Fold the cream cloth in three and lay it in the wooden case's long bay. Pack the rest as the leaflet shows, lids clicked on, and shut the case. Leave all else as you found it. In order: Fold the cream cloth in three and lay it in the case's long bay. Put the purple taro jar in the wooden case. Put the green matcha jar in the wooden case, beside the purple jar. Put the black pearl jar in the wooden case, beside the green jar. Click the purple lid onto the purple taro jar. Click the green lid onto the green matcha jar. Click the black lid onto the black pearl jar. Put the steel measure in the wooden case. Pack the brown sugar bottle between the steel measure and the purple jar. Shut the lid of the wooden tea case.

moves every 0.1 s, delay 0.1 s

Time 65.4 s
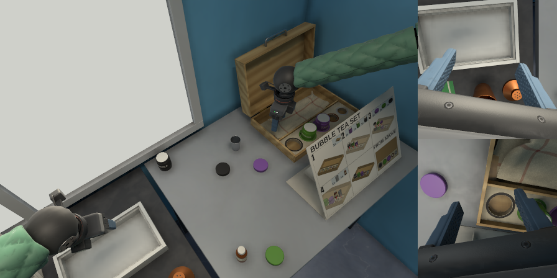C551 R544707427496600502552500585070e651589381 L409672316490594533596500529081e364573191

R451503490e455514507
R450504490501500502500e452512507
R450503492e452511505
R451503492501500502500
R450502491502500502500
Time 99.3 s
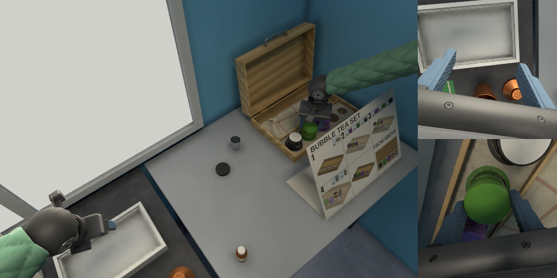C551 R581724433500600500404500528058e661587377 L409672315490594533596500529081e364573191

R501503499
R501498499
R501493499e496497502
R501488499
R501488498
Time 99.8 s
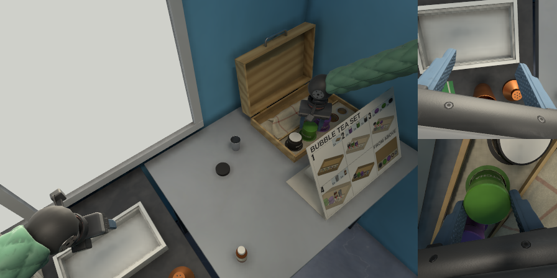C551 R581723433500600500404500528058e662586377 L409672316490594533596501529081e364573191

hold
hold
hold
hold
hold
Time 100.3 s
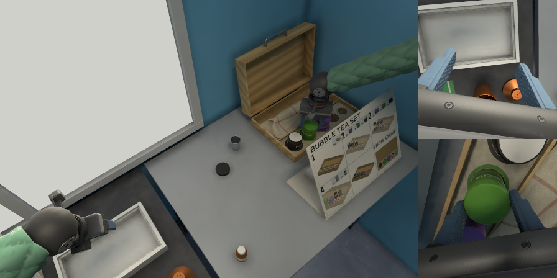C551 R581720433500600500404500528058e663584377 L409672315490594533596500529081e364573191

hold
R501499500
hold
hold
R501498499
hold
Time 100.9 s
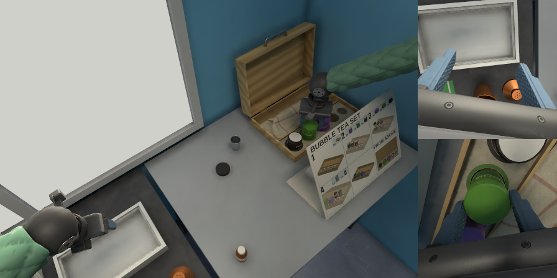C551 R581721433500600500404500528058e663585377 L409672315490594533596500529081e364573191

R501501499
R501507499
R501509499500500500513
hold
hold
hold
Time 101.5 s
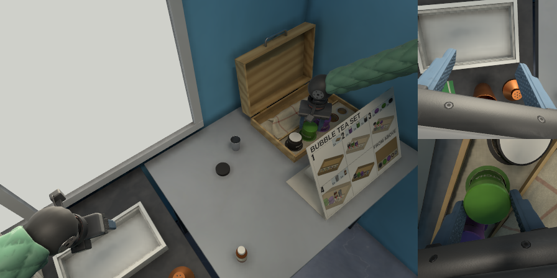C551 R581723433500600500404500528070e662586377 L409672315490594533596500529081e364573191

R501492499
R501480499
R492473496e497488503
R477473491e488488506
R462482485500500500504e477495509
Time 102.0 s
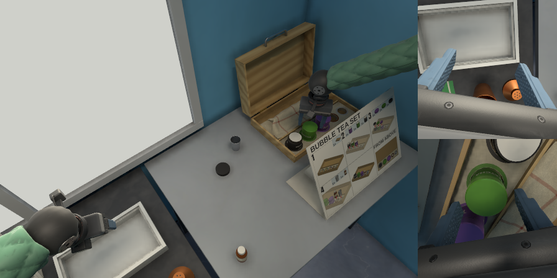C551 R580717432500600500404500528071e663582377 L409672315490594533596500529081e364573191

R454495482e465504512
R451506481500500500506e460511512
R451508482e458514511
R451508481500500501508e457514510
R453506481e458513508
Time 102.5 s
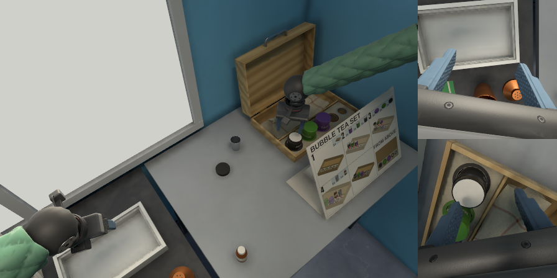C551 R555715423500600500404500528071e648583383 L409672315490594533596500529081e364573191

R451506480e455515507
R450507480e451516506
R451508480500500500504e451517504
R450507480e451517502
R451507481e451517500
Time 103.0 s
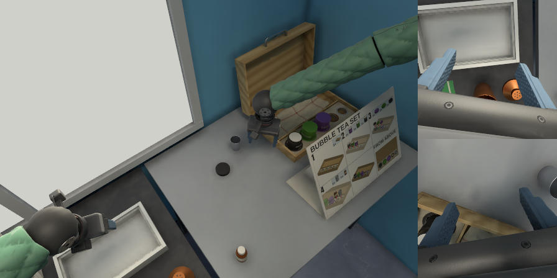C551 R528720413500600500404500528083e626588386 L409672315490594533596500529081e364573191

R452507482
R452507481500500500504
R453506481e452518494
R457505483e455515493
R467505487e465514492
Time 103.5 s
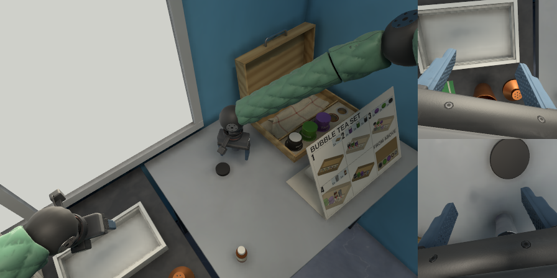C551 R500724403500600500404500528087e602595385 L409672315490594533596500529081e364573191

R478503490e474512493
R492500496
R500498499
hold
hold
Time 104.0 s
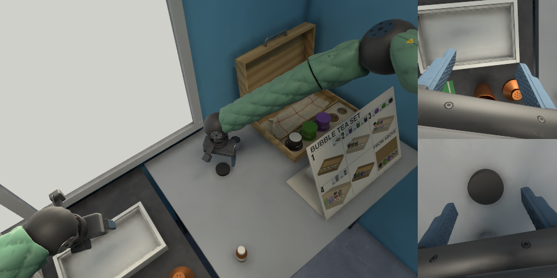C551 R490726399500600500404500528087e593598383 L409672315490594533596500529081e364573191

hold
hold
R501498498
hold
hold
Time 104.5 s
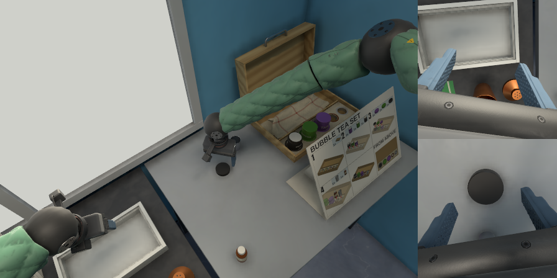C551 R490726399500600500404500528087e593598383 L409672315490594533596500529081e364573191

hold
R502505499
R502513499
R502520499
R502523499
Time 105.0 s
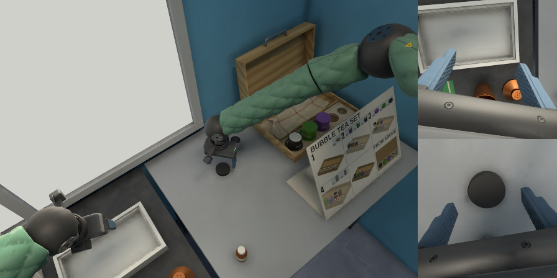C551 R490730399500600500404500528087e593600383 L409672315490594533596500529081e364573191

R502521499e489519492
R502517499e489516493
R502508500e491511495
hold
hold
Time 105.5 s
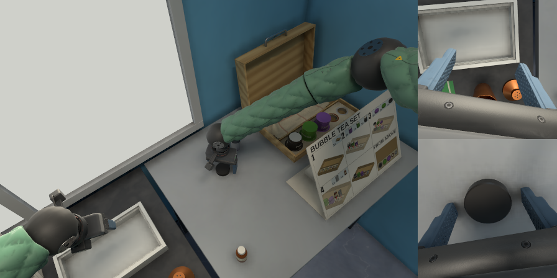C551 R491739399500600500404500528087e591607380 L409672315490594533596500529081e364573191

R501498499500500500460
R501498499500500500460
R501498499500500501460
R501499499500500501460
R501499499500500500460
R501499499500500500490
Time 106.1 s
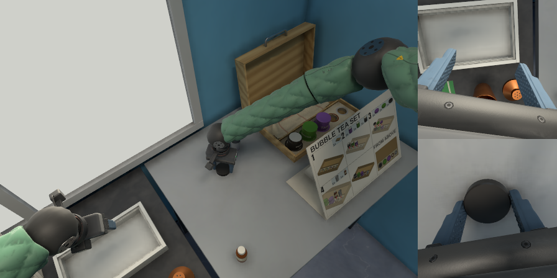C551 R491739399500600500404500528059e591607380 L409672315490594533596500529081e364573191

R501497499500500500490
R502487500500500500490
R507475501
R524473506e517483508
R541478509e531483508
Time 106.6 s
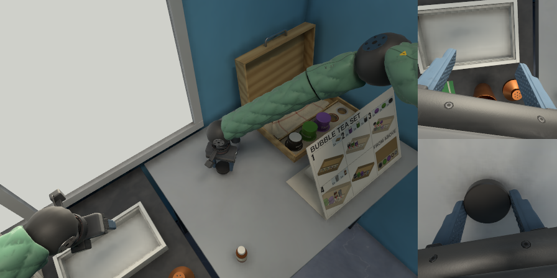C551 R492734399500600500404500528058e593603382 L409672315490594533596500529081e364573191

R550482512e540486506
R553484513e541489504
R552485513e538488503
R553485513e540489501
R552485513e540489499
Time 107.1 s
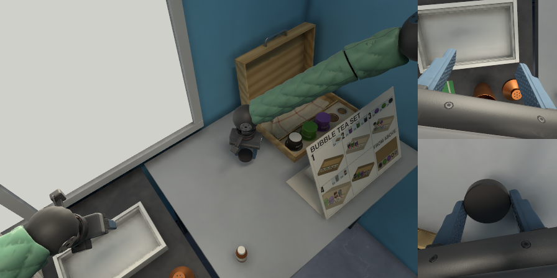C551 R517725406500600500404500528058e616592386 L409672315490594533596501529081e364573191

R552485513e538487498
R553485512e539489496
R553484513e538488495
R553486512
R551486512
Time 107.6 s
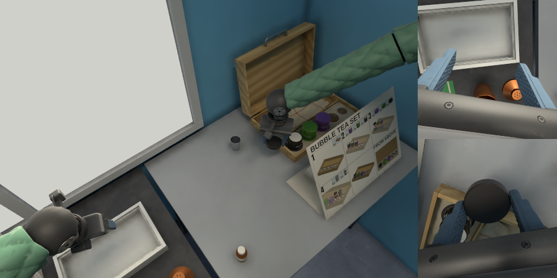C551 R545717413500600500404500528058e641584384 L409672315490594533596500529081e364573191

R542488510
R531491507e517496495
R517495504e504498499
hold
hold
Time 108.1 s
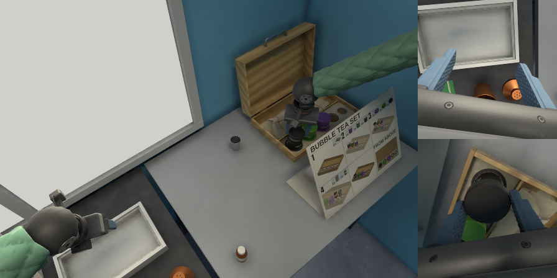C551 R564712418500600499404500529058e657579380 L409672315490594533596500529081e364573191

hold
R503504505
R504510510
R503513507
R502513502
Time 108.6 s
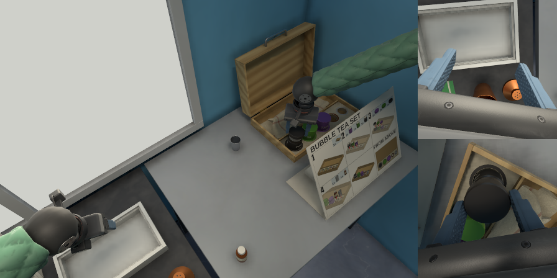C551 R564714421500600499404500528058e656581380 L409672315490594533596500529081e364573191

R501511499
R501507499501500500500
R501504499
R502504499
R502504499
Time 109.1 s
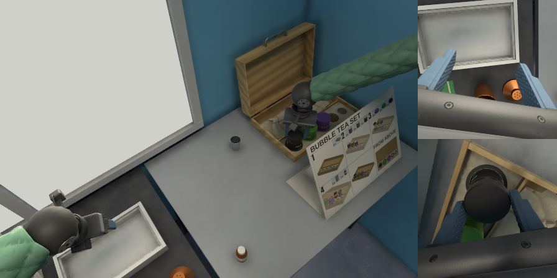C551 R564720421500600500404500528058e654584380 L409672315490594533596500529081e364573191

R501504499
hold
hold
hold
R501502499e491505502
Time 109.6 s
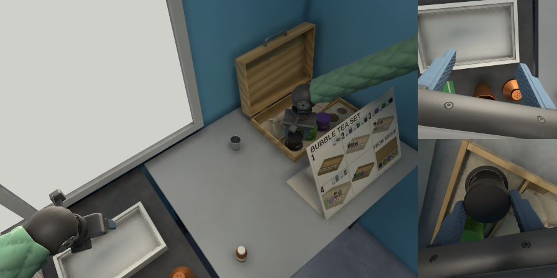C551 R565722421500600500404500528058e654586380 L409672315490594533596500529081e364573191

R501506499e490506502
R501508499
R501510499
R501511499
hold
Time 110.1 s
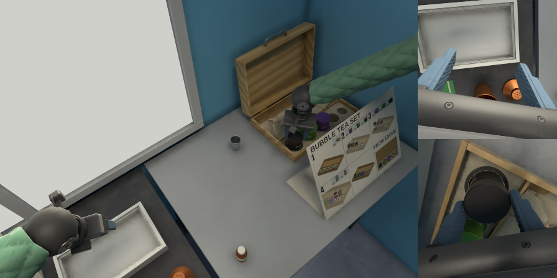C551 R565723421500600500404500529059e652586381 L409672315490594533596500529081e364573191

hold
hold
R501501499
R501496499
R501491499
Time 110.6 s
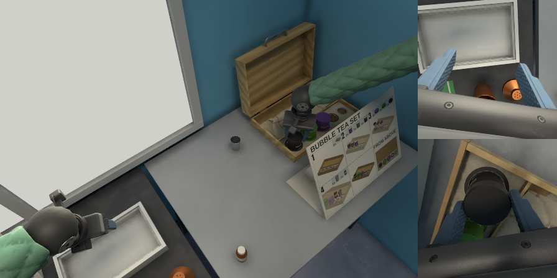C551 R565724421500600500404500529058e652587381 L409672315490594533596500529081e364573192

R501488499
R501490499
hold
hold
hold
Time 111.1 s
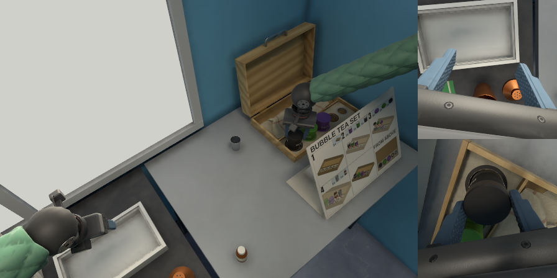C551 R564721421500600500404500528058e654585381 L409672315490594533596500529081e364573191

hold
hold
hold
R501504499
R502508499500500500512
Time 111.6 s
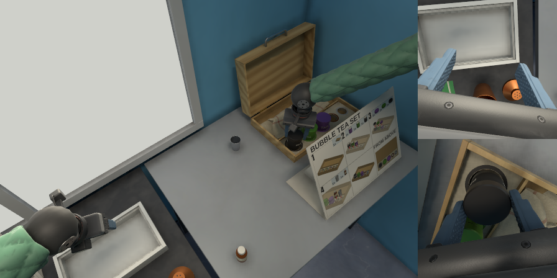C551 R564721422500600500404500528058e654585381 L409672315490594533596500529081e364573191

R501506499
R501501500
hold
R502497499e493501502
R501488499e496495502
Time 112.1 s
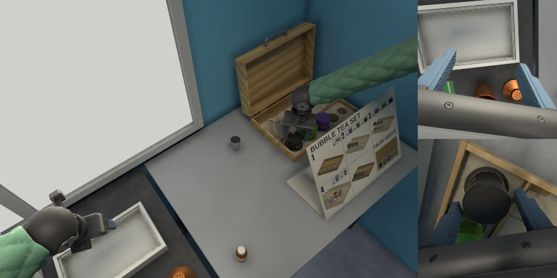C551 R565724421500600500404500528070e653587380 L409672315490594533596500529081e364573191

R500476500e499490502
R496465500e501485502
R488459500e497482503
R475466500500503500500e484489506
R462480502500506500500e467499510
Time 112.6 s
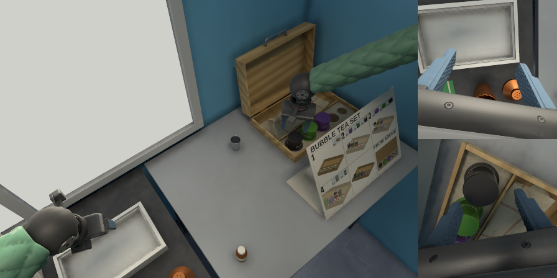C551 R560708422500600500404500529070e655578381 L409672315490594533596500529081e364573191

R455497503500506500500e457509511
R452507504500506500500e452516510
R454512502500506500500e450519508
R454513502500506501500e449521506
R455512502500506501500e451522503
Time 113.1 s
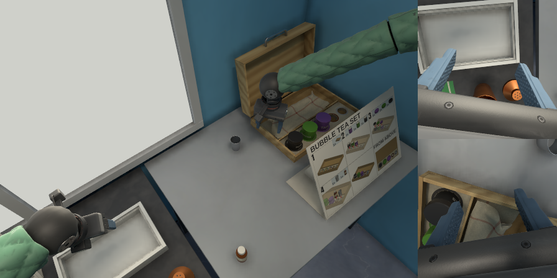C551 R535710424500600500408500540070e635581386 L409672316490594533596500529081e364573191

R455513501500506500500e449524501
R455512503501506500500e448523499
R457512502501506500500e449523497
R465509502501505501500e458520496
R475506501500503501500
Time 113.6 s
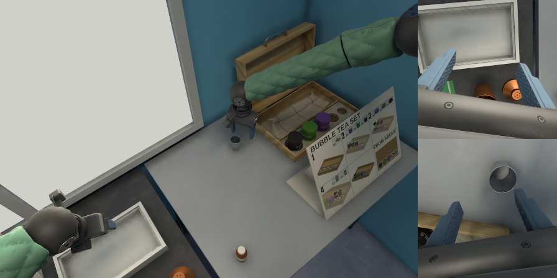C551 R510717425501600500413501550070e611590386 L409672315490594533596500529081e364573191

R488503501
hold
hold
hold
R501510499
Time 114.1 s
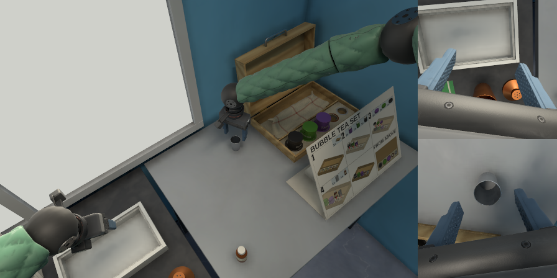C551 R505719426500600500414500552070e604593385 L409672315490594533596501529081e364573191

R501522499
R501527499
R502524500501501500500e483522493
R502514499
hold
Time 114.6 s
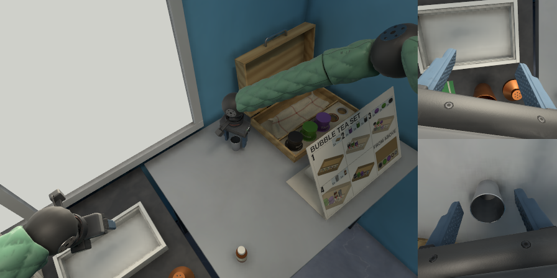C551 R505731426500600500415500552070e601601383 L409672315490594533596500529081e364573191

hold
R502498499500500500460
R501498499500500500460
R501498499500500500460
R501498500500500500460
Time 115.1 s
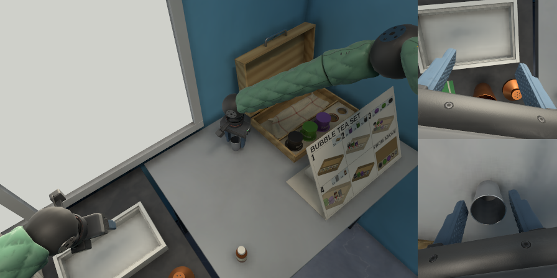C551 R506731426500600500415500552046e600601383 L409672315490594533596500529081e364573191

R501499500500500500490
R501499499500500500490
R501497499500500501490
R501487499
R503476500
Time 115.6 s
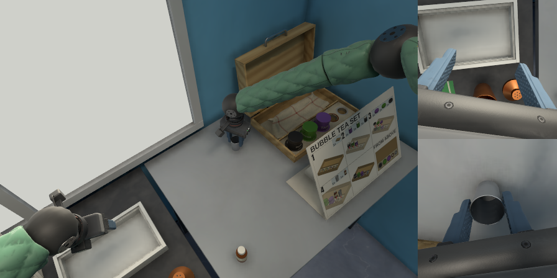C551 R505730426500600500415500552041e601601383 L409672315490594533596500529081e364573191

R511466505500502500500e507483505
R520463511500505500500e512480506
R531471519500510500500e518487504
R540485523500513500500e521497501
R544494526500514500500e521503499
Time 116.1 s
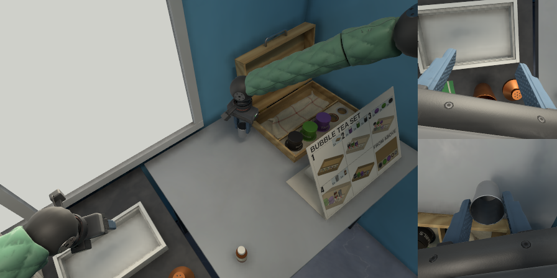C551 R515715432500600500421500561041e611590386 L409672315490594533596500529081e364573191

R544495527500514500500e518504499
R544496527500514500500e518504498
R544495526500514500500e516503498
R546495525500514500500e516504498
R547495523500514500500e516505498
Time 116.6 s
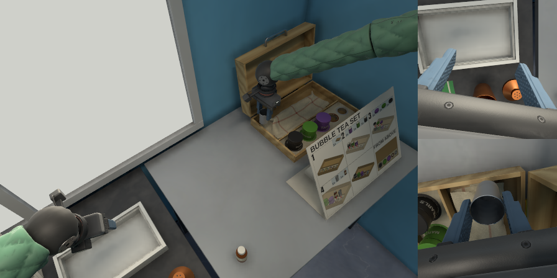C551 R539714447500600500440500580041e626589386 L409672315490594533596500529081e364573191

R548495520500514500500e518505497
R548495518500514500500e518504496
R550495517500515500500e517504497
R550495514500515500500
R551495512501515499500
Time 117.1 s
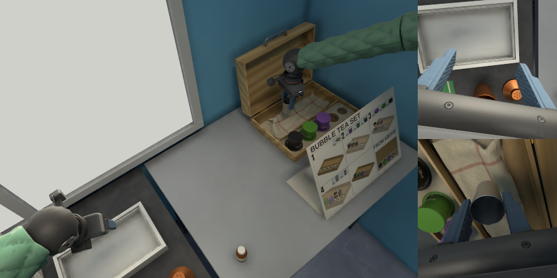C551 R565712458500600500464500593041e641587384 L409672315490594533596500529081e364573191

R552495509500514499500e520501494
R551495506500514500500e520500494
R552495505500515500500e522500492
R553496502500514500500e523503492
R552496501500514500500e522501491
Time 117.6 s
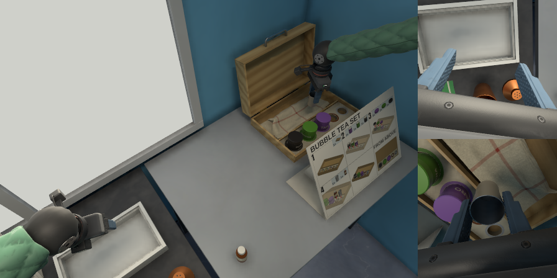C551 R592710462500600500490500600041e657585379 L409672315490594533596500529081e364572191

R551498501500516500500e520503491
R550499501500517500500e517504492
R546503500500516500500e514506492
R539505500500513500500e508508495
R531512500500510500500e501514498
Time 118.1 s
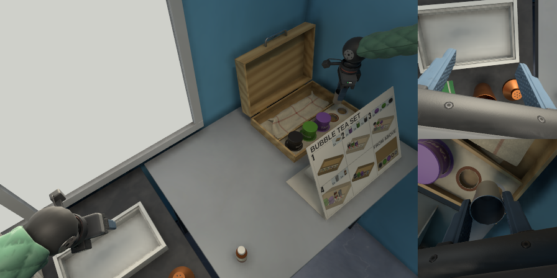C551 R618710463500600500519500598041e672583373 L409672315490594533596500529081e364572191

R520515500500507500500e495514499
R509509499500504500500
R503502499
hold
hold
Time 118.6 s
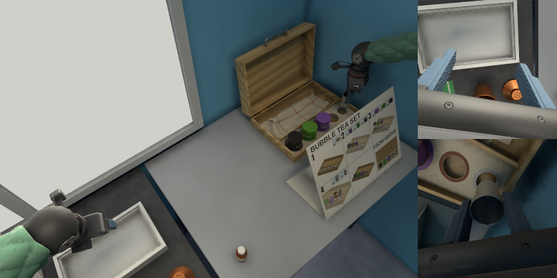C551 R625716464500600500528500596041e674586372 L409672316490594533596501529081e364573191

hold
hold
hold
R500499499
hold
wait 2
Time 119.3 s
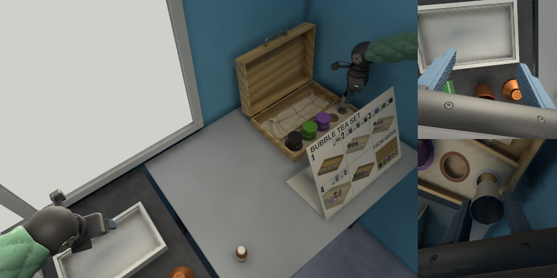C551 R625716463500600500528500596041e674586372 L409672315490594533596501529081e364573191

R500508499
R500519499
R500522499
R501520499
R501518499
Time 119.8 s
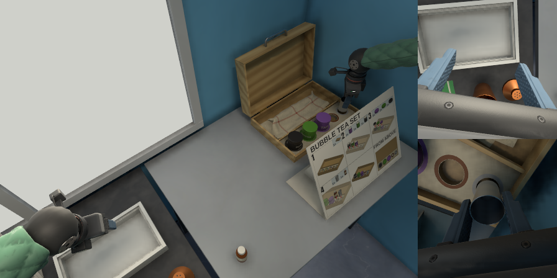C551 R625723464500600499528501596041e671591372 L409672315490594533596500529081e364573191

R501517498
R501509499
Re488506504
hold
hold
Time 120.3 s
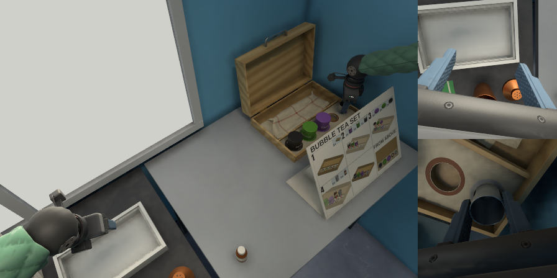C551 R625729463500600500528500596041e668596373 L409672315490594533596500529081e364573191

R500500499500500500512
hold
hold
R501500499
R501496499
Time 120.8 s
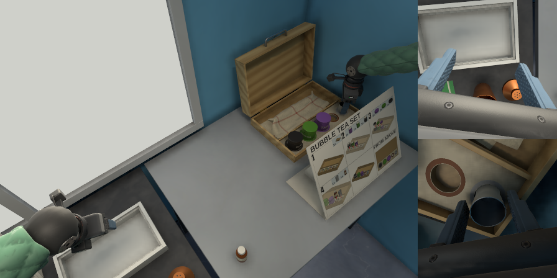C551 R625730463500600499528500596053e668596373 L409672315490594533596500529081e364573191

R501485499
R500472499
R496460496e507479501
R490452492e509472500
R478455486e506474500
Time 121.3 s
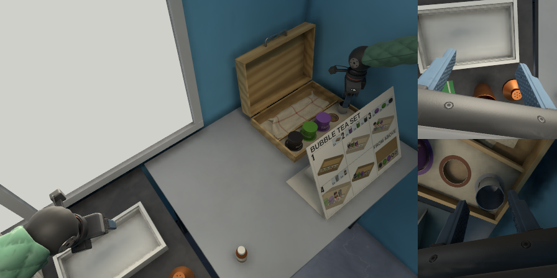C551 R623717463500600500528500596053e673589372 L409672315490594533596501529081e364573191

R467465480500500500500e499481503
R459478475e491487506
R454487473e486494508
R453494472e481496510
R453497470e480499510
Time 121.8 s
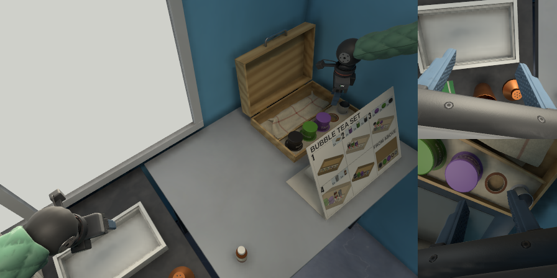C551 R603704451500600500528500596053e675577373 L409672315490594533596500529081e364572191

R454496471e477500511
R453496471e474501512
R454496471e473502512
R455496471e474504511
R456496470e472503511
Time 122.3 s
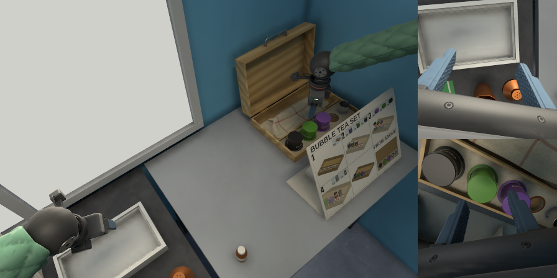C551 R577702435500600500528500596053e666574377 L409672315490594533596500529081e364573191

R456497467e471502511
R459497466e471502510
R460497464e472505509
R461495462e471501509
R465497460
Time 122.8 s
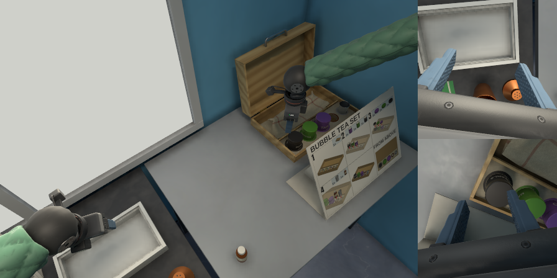C551 R553701417500600500528500596053e653573382 L409672315490594533596500529081e364572191

R465495459
R467497457e471505507
R469497456e472504506
R470496455e472505506 Le499502507
R473496454e473506505
